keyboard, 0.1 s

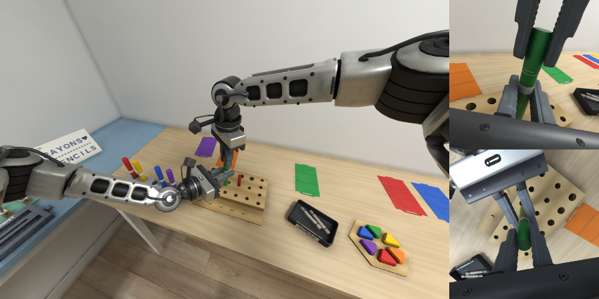R 5 328 337, -2 100 -1, -48 0 87, 18. L 12 385 342, 79 14 60, 61 0 -79, 17. Base. Head 5 40. Camera 515, 0 64 76, 100 0 0

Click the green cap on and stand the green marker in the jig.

R> z14 L> x17
